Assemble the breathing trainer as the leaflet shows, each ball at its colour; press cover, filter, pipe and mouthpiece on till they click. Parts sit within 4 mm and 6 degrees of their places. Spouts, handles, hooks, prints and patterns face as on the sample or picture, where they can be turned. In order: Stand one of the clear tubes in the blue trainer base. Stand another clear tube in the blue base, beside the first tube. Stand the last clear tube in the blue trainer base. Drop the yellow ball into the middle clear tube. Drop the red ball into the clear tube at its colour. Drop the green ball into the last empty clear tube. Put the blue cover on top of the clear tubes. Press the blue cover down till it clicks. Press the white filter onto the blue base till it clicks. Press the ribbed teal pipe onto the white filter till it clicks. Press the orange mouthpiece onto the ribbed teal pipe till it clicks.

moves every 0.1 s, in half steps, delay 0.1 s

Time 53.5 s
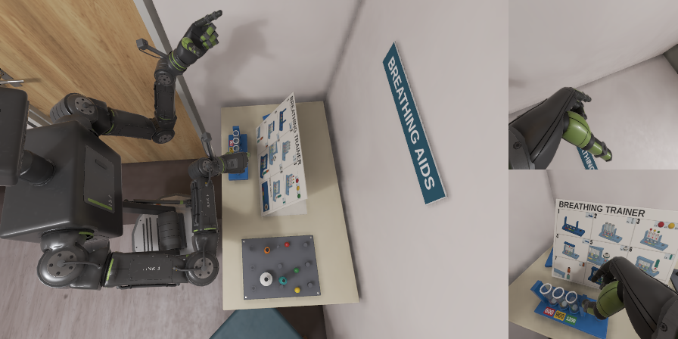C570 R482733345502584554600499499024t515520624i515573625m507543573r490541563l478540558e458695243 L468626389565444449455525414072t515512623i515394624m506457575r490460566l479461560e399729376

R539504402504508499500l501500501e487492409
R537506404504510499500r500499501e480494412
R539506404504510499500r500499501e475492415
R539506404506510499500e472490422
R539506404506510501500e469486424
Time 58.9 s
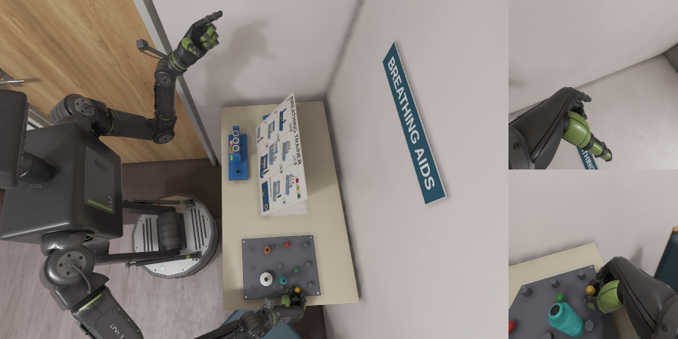C570 R532764224532571563589500454008t515530625i515562626m506543574r490540566l479539560e432693188 L468626388565444449455525414072t515512623i515394624m506457575r490460566l479461560e399729376

Rt500506498i501493497m500500499r500500499l500500499
Rt501511497i502490496m500500497r500500497l501500497
R498494502t501513497i502489497
R497476503m500500497r500500497l501500497
R495452503500498500500m500500497r500500497l501500497
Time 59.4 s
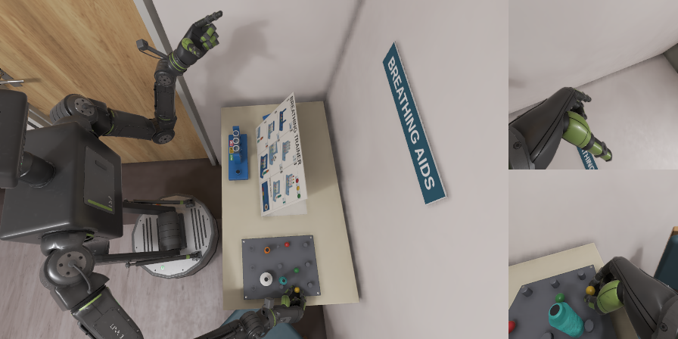C570 R532764224532571563589500455007t515530624i516560625m507544572r490540564l479539558e432693188 L468626388565444449455525414072t515512623i515394624m506457575r490460566l479461560e399729376

R494426511500492500500t501511497i501489496m500500497r500500497
R489410524500488500500m500500497r500500497l500500498
R479412542500486500500e502422480
R470424563500484500500m500500497r500501497l500500498e503446488
R464446582500484500500
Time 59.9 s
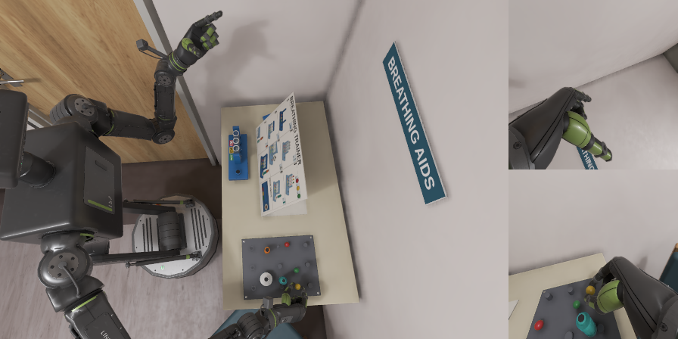C570 R530746229528570565592500461006t515531624i515560625m507544568r490540560l479539554e432678183 L468626388565444449455525414072t515512623i515394624m506457575r490460566l479461560e399729376

R459468594498484500500m500500497l500501498
R458484599500484500500m500500497r499501498
R458488601500486500500
R458492601500488500500e519516518
R458492599500488500500m500501499r500502499l500501499e522514521
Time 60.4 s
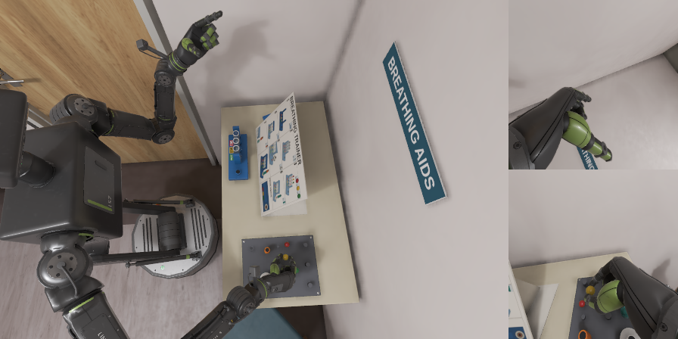C570 R520737254518571568597500474006t515531624i515560625m507544563r490541557l479540552e432678183 L468626388565444449455525414072t515512623i515394624m506457575r490460566l479461560e399729376

R458492599500486500500
R458494599500486500500
R459492597500488500500
R459492597500488500500
R460492600500488500500e537518547
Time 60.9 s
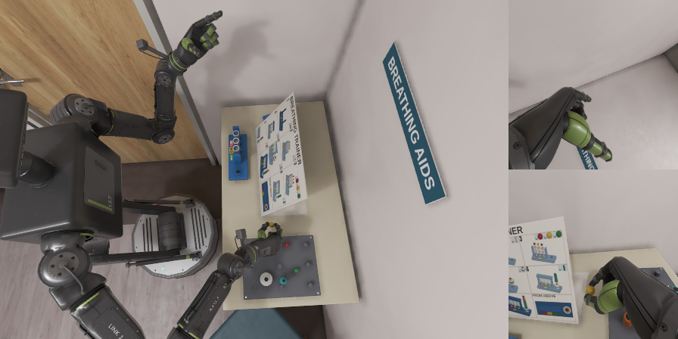C570 R510736281510571570599500486007t515531624i515560625m507545562r490543556l478541551e439684190 L468626388565444449455525414072t515512623i515394624m506457575r490460566l479461560e399729376

R459494597500488500500
R459492597500488500500
R459492597500488500500
R459492597500488500500e535516567
R459492597500488500500e534512571
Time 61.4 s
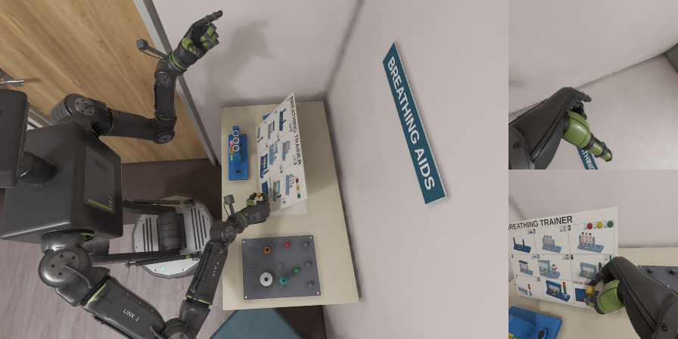C570 R499734309502571571600500497007t515531624i515560625m507545562r490543556l478541551e448690205 L468626388565444449455525414072t515512623i515394624m506457575r490460566l479461560e399729376

R461492596500488500500e529514574
R461494596500488500500e526514577
R461492598500488500500e524512581
R459492597500488500500e519510584
R459492596500488500500e514506585
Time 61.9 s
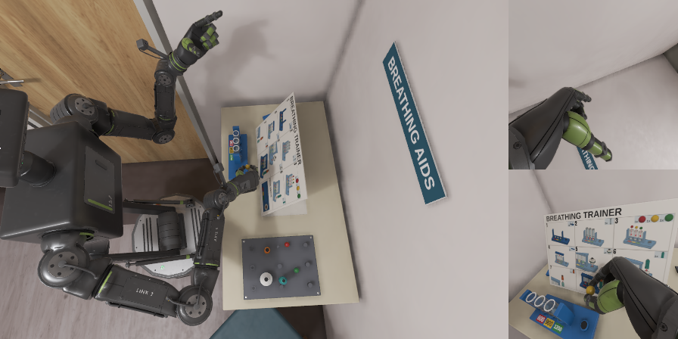C570 R488733336494571570600500508007t515531624i515560625m507545562r490543556l478541551e456694225 L468626388565444449455525414072t515512623i515394624m506457575r490460566l479461560e399729376

R461494594500488500500e510504586
R462496592500490500500e504504585
R464500584500490500500e499506580
R476512556500492498500e495508552
R488522526500494498500
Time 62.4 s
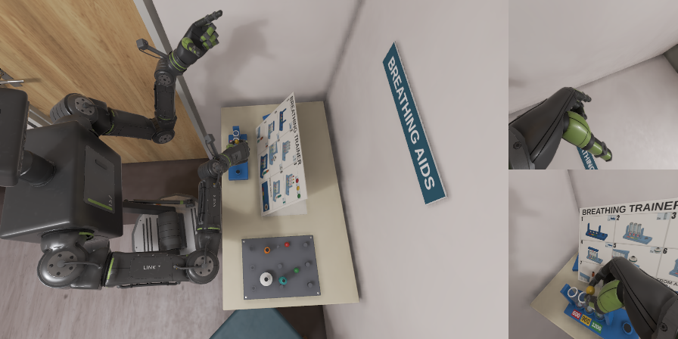C570 R478733363486571569598501519007t515531624i515560625m507545562r490543556l478541551e458695248 L468626389565444449455525414072t515512623i515394624m506457575r490460566l479461560e399729376

R495514505
hold
hold
R500498498
hold
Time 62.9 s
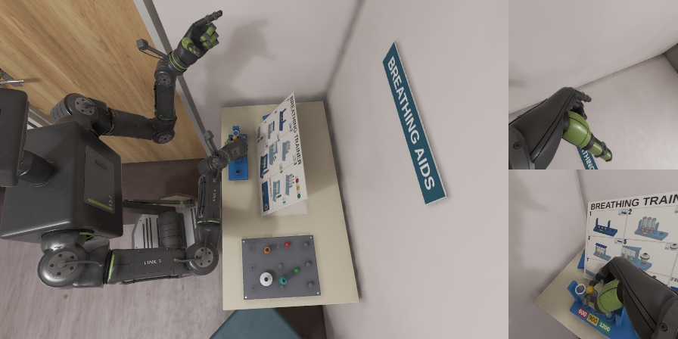C570 R477736366485571569598500522007t515531624i515560625m507545562r490543556l478541551e457697252 L468626388565444449455525414072t515512623i515394624m506457575r490460566l479461560e399729376

hold
hold
hold
R497498495
R497498493
hold
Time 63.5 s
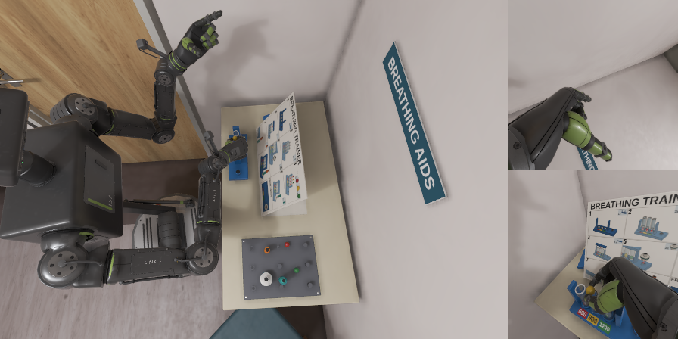C570 R477736366485571569598500522007t515531624i515560625m507545562r490543556l478541551e457697251 L468626389565444449455525414072t515512623i515394624m506457575r490460566l479461560e399729376

hold
hold
R500504500
R502510502
R500508500
hold
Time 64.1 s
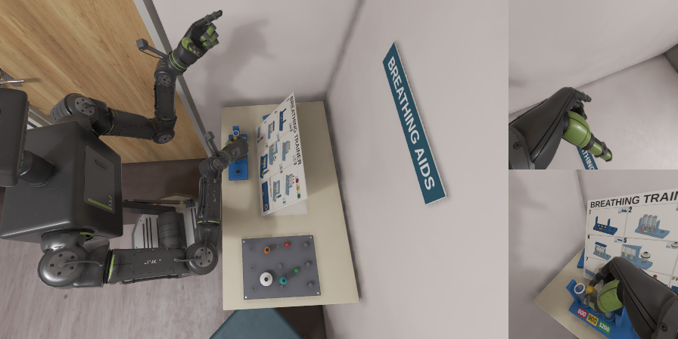C570 R477738366485571569598500522007t515531624i515560625m507545562r490543556l478541551e456698252 L468626389565444449455525414072t515512623i515394624m506457575r490460566l479461560e399729376

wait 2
R498498498t501506499i501495499
R498500498t500501500i500499500
Rt500498500i500502500
R498496498t500496500i500504500
R498492498t500492499i499509499m500500502r500499502l500499501
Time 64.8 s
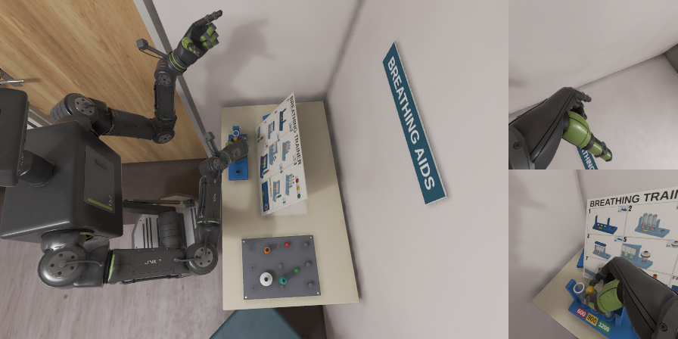C570 R477738366485571569598500522009t515529625i515562626m507545562r490543556l478541551e456698252 L468626389565444449455525414072t515512623i515394624m506457575r490460566l479461560e399729376

R499488496m500497504r500497503l501498505
R501474486500508500500t500497500i500505500m500498508r500498506
R504464472500516502500m500499507r500499504
R511478441498520502500m499501506l500500502e504494460
R519498410498522500500m499501504r500500502l500500502e498504432
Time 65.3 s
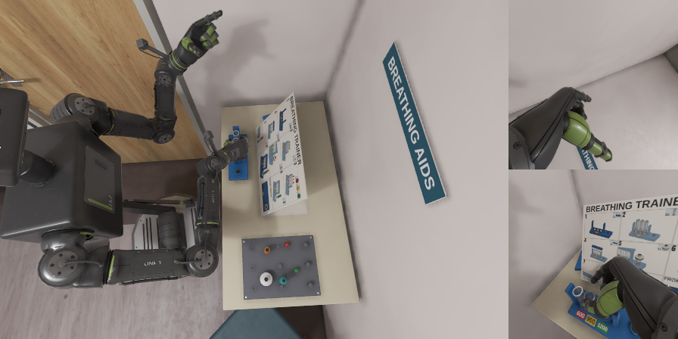C570 R478733364488571569599500516019t515522624i515571625m507543570r490540561l479539556e457697250 L468626389565444449455525414072t515512623i515394624m506457575r490460566l479461560e399729376

R522512396498524500500e491512420
R522518396498524502500r500500502l500500502e486512423
R522520398498524502500r500500502e481510424
R522520398498524502500r500500502l501500502e479508426
R524520399498524502500r500500502e477504427
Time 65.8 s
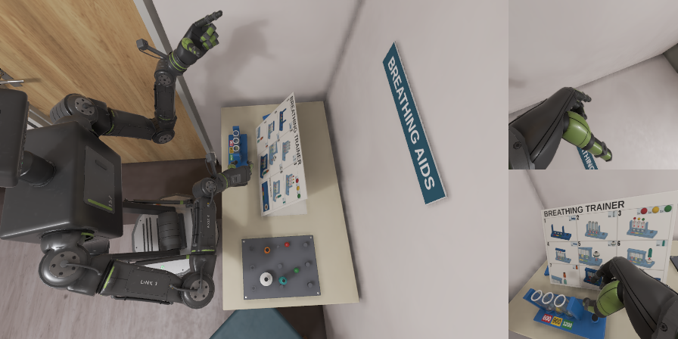C570 R484736337504573569600501493019t515523624i515571626m506543574r490540564l478539558e454700229 L468626388565444449455525414072t515512623i515394624m506457575r490460566l479461560e399729376

R524520399498522500500e472500429
R524520399500520500500e470494428
R526520399500518502500e470492432
R527520402498518502500e469490436
R531518402498520500500e471486445
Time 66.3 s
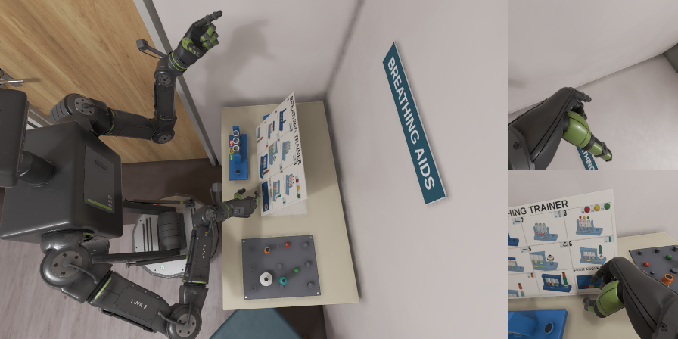C570 R492742308517573566596502473019t515523624i515571626m506543574r490540566l479539560e446699209 L468626388565444449455525414072t515512623i515394624m506457575r490460566l479461560e399729376

R535520403498522500500e472486451
R539520406498524502500e474490460
R544520409498528502500e480492471
R549520414498532502500e487496483
R560516429498534502500e500500500
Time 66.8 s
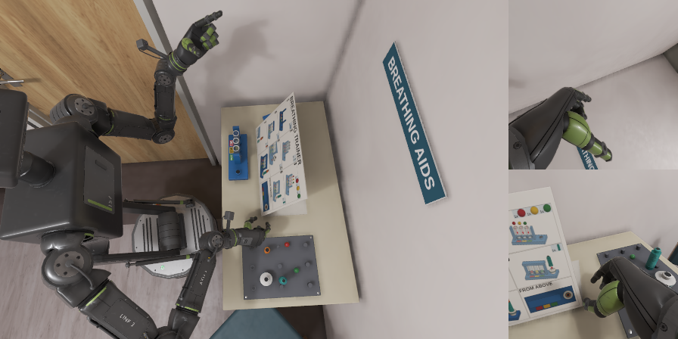C570 R502748282530575559588501453019t515523624i515571626m506543574r490540566l479539560e439696196 L468626388565444449455525414072t515512623i515394624m506457575r490460566l479461560e399729376

R567516445498534502500e511506517
R575518455498530502500e518510529
R576524461496524499500e520512533
R550528476498516500500
R518530492498510500500
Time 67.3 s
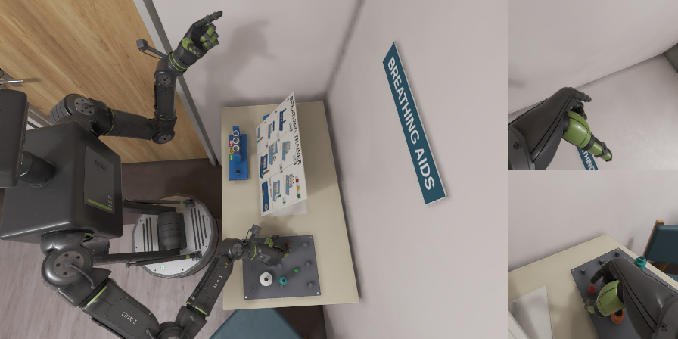C570 R522754265545576546571501430019t515523624i515571626m506543574r490540566l479539560e441697200 L468626388566444449455525414072t515512623i515394624m506457575r490460566l479461560e399729376

R500520498
R496504501500502500500
hold
R498498502
hold
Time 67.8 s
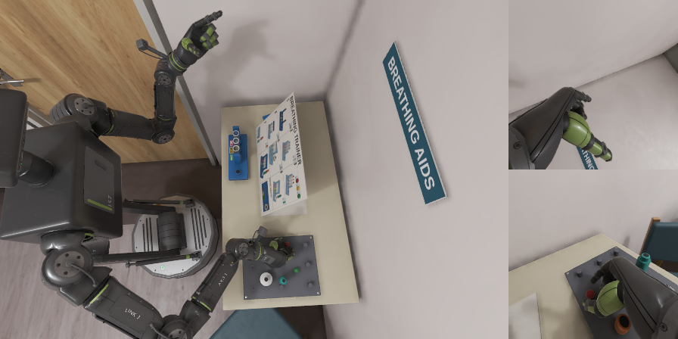C570 R524759264547577544568500426019t515523624i515571626m506543574r490540566l479539560e442700203 L468626388565444449455525414072t515512623i515394624m506457575r490460566l479461560e399729376

hold
hold
hold
R498496502
R497498503
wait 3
R500506502t501503499i500497499
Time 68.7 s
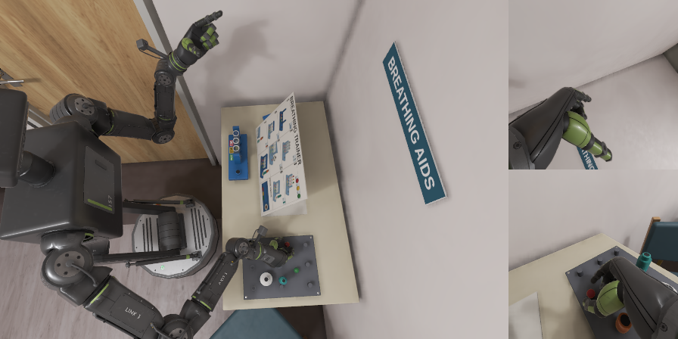C570 R524759264547577544568500426019t515523624i515571626m506543574r490540566l479539560e442700204 L468626388565444449455525414072t515512623i515394624m506457575r490460566l479461560e399729376

R500518502t501508499i501492499m500500498r500500498l500500498
R500520502t501502500i500498500m500500501r500499500l500500499
R498516502t500505499i500496499m500500499r500500499l500500499
R498508500t499497501i499503501m500500502r500500501l500500501
R498502500r500500501
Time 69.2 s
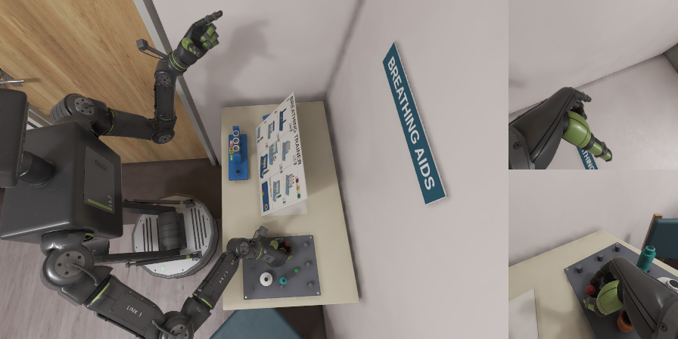C570 R524763265547577544568500426011t515529624i516566625m506543573r490540565l479539558e441702205 L468626388565444449455525414072t515512623i515394624m506457575r490460566l479461560e399729376

Rt500496501
hold
Rt500506500i500493500
hold
Rt500506500i500492500
Rt500505500i501493500
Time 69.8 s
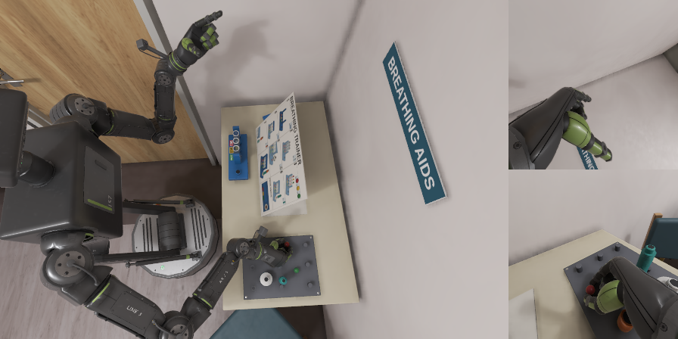C570 R525764265547577544568500426008t515530625i515564626m506543575r490540566l479539559e441702205 L468626388565444449455525414072t515512623i515394624m506457575r490460566l479461560e399729376

Rt500502499i500496499
Rt501507498i501492497m500500498r500500499l500500499
Rt501509497i501491497m500500497r500500497l501500497
Rt501507498i501495498m500500497
R498494502m500500497r500500497l501500497
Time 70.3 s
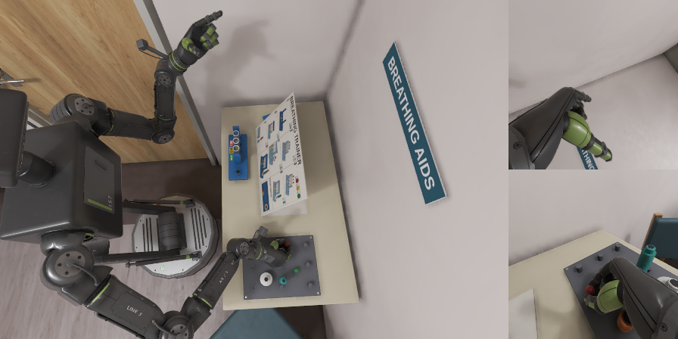C570 R525764265547577544568500426007t515531624i515561626m506544573r490540564l479539557e441702205 L468626388565444449455525414072t515512623i515394624m506457575r490460566l479461560e399729376

R498474502500498500500m500500497r500500497
R498450502500494498500t500505499m500500497r500501498l500501498e506474483
R490424508500486498500e504460470
R482408519500478498500m500500498r499501499e501454465
R469410538502472498500t501506498m500500498r499501499
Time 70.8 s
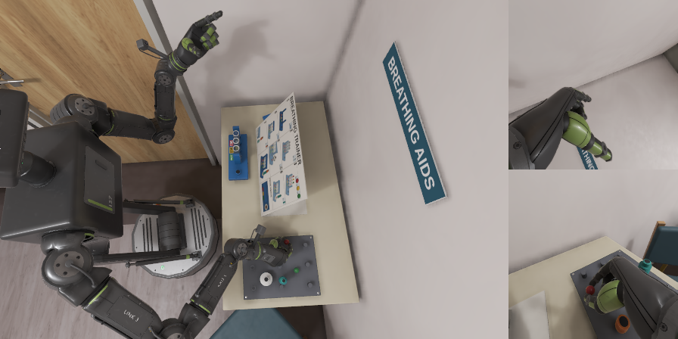C570 R523751266544576547573500432007t515530624i516561625m506544569r491541561l479540555e442697201 L468626388565444449455525414072t515512623i515394624m506457575r490460566l479461560e399729376

R455424558502470498500t501508498i501493498m500500498r500501498l500501499
R445448574502472498500t500506499i500495499
R439470583502474500500
R436484589502474500500e515506524
R436490589502476498500e518508530
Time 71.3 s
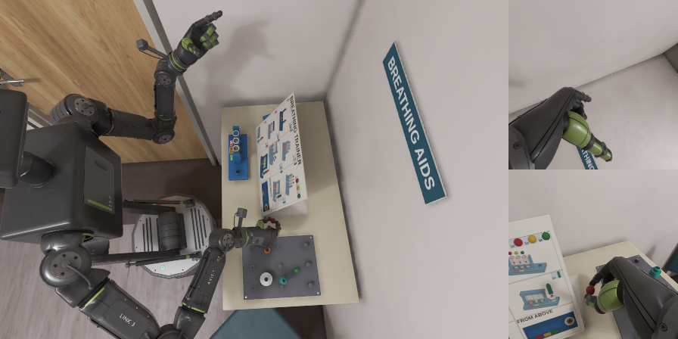C570 R510737285530575559588501453007t515531625i515562626m506544567r490542559l479541553e443692199 L468626388565444449455525414072t515512623i515394624m506457575r490460566l479461560e399729376

R440492589502478498500i501494498r499500500e520514539
R441494592502478500500e521518543
R445494595502476500500e524518552
R451492596502476498500e524516558
R454492599502476498500e523514564
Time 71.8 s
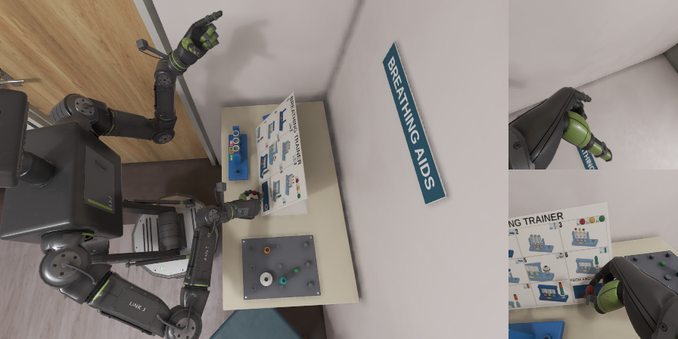C570 R494735311517574565596502473007t515531625i515561625m506544567r490541559l478541553e448696210 L468626388565444449455525414072t515512623i515394624m506457575r490460566l479461560e399729376

R458492599502476498500e522512570
R464490601502478498500e521508574
R466492603502478498500e520504578
R469492604502478500500e517500581
R474492603502478500500e515498583
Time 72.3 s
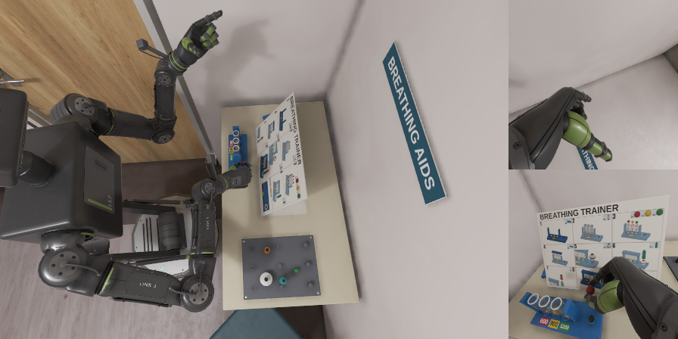C570 R484734340503572569600501495007t515531625i515561625m506544567r490541559l478541553e454699230 L468626389565444449455525414072t515512623i515394624m506457575r490460566l479461560e399729376

R476490603502478498500t501508498i501493499e511494584
R478490604502478498500t501509497i501492498m500501499r500501499l500500499e506492587
R478494602502480498500t501510497i501491497m500501498r500501498e500490586
R478502593502482498500t502510497i502489497m500501497l500500498e493492580
R485512558502486498500t502512497i502488497r500501498e491500551
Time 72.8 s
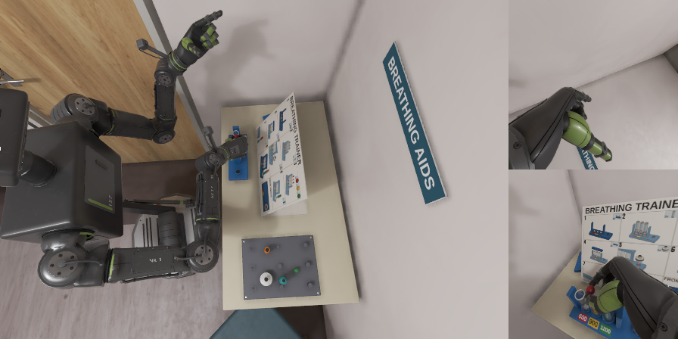C570 R477733369489571569599500516007t515531624i515561626m506545565r490542558l478541553e457697253 L468626389565444449455525414072t515512623i515394624m506457575r490460566l479461560e399729376

R495520523502490500500l500501499e494506519
R500516502i501489496e497506503
Rt501508498i501492497
Rt500505498i500495498m500500501r500500501
Ri501495499m500499502r500499502l501499501
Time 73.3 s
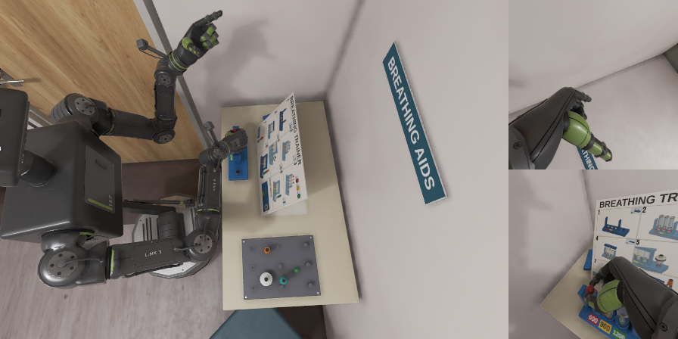C570 R476736375484571569598500522007t515531624i515561626m506545563r490543556l478542551e455697260 L468626388565444449455525414072t515512623i515394624m506457575r490460566l479461560e399729376

Rt500505499l501499502
Rm500499502r500499502
hold
hold
R499498496
R499498494
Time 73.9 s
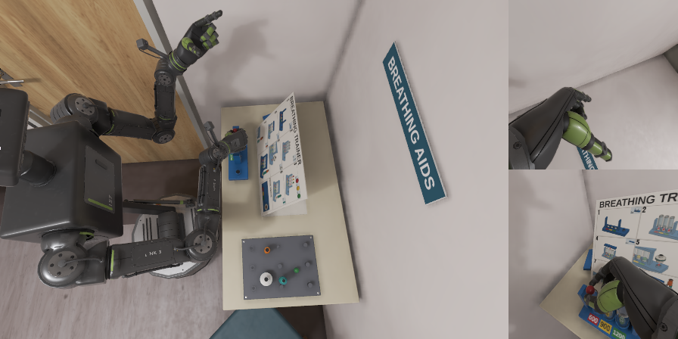C570 R476736375484571569598500522007t515531624i516562626m506544566r490542559l478541553e455697260 L468626389565444449455525414072t515512623i515394624m506457575r490460566l479461560e399729376

hold
hold
hold
R500502498
R500508498
R498506500
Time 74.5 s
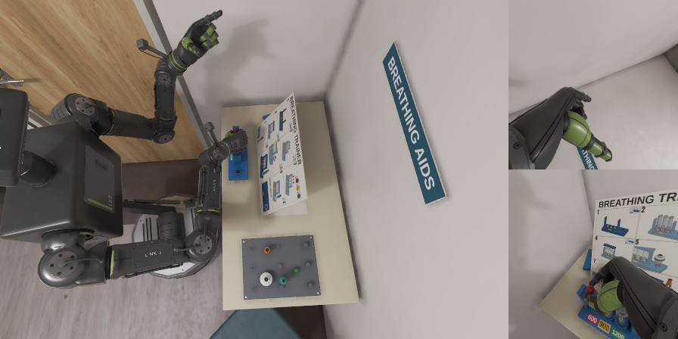C570 R477737375484571569598501522007t515531624i516562626m506544566r490542559l478541553e455697260 L468626389565444449455525414072t515512623i515394624m506457575r490460566l479461560e399729376

hold
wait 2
R498498498t500503499i500497499
R498500498t500501500i500499500
Rt500498500i500502500
R498496498t500496500i500504500
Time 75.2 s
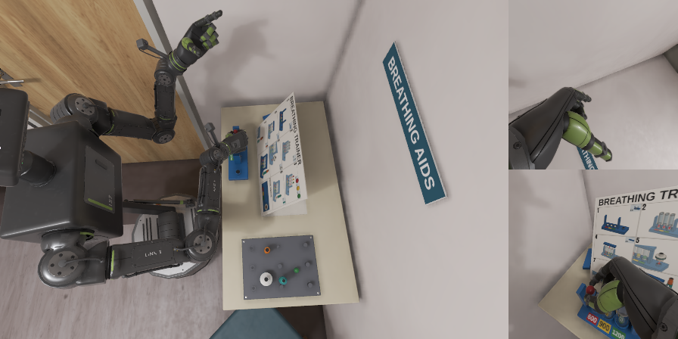C570 R476738375484571569598501522007t515530624i515562626m506544566r490542559l478541553e455698260 L468626389565444449455525414072t515512623i515394624m506457575r490460566l479461560e399729376

R498492498t500491500i500510500m500500502r500500502l500500501
R499488494t500494500i499508500m500499503r500499504l501498503
R502472482496502499500i499504499m500498504r500499505
R506460464492506500500i500500499m500500505r500498503l500500502
R512472433490508500500m500501504r500500502l500500502e518472453
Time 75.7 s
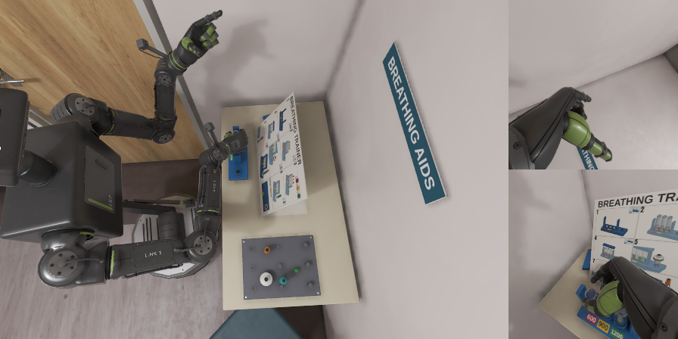C570 R477735374485572568598501521019t515523625i515571626m506542569r490541563l479539556e456697259 L468626389565444449455525414072t515512623i515394624m506457575r490460566l479461560e399729376

R520492406488510499500m500501503r500500502e516478428
R523504392488510499500l500500502e509486418
R523510392487508501500l500500502e505486417
R523512394487508501500e501486420
R524510397488510499500e494486421
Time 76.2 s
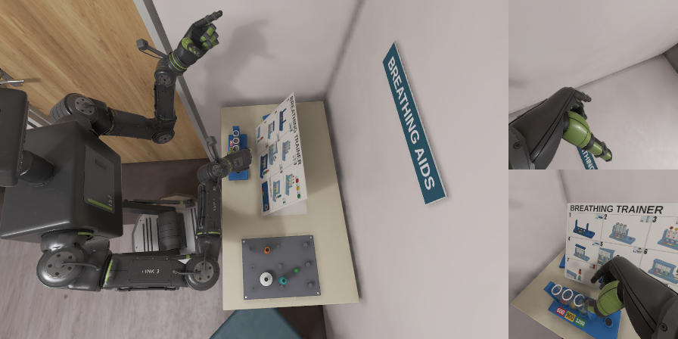C570 R483733349491579561599503512019t515523624i515571625m506543574r490540566l478539559e459691240 L468626388565444449455525414072t515512623i515394624m506457575r490460566l479461560e399729376

R524510397488510499500e490484422
R526510397487510501500e487482426
R530512398487510501500e485480429
R534510399488510499500e482480433
R538510400488510499500e480478439
